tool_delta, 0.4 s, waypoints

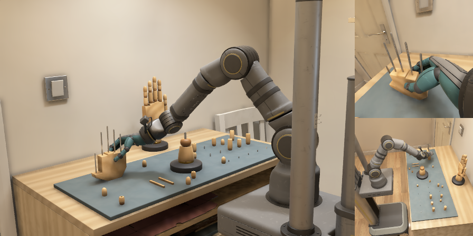R -217 393 1249, -58 62 -53, -67 0 74, 22, tips 13 21 105, 20 55 106, 5 56 105. Base. Camera 474, -1 21 98, 100 3 0

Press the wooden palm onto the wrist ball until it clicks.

R509500491500500500483t502526490i497482494m500486494 B500500500
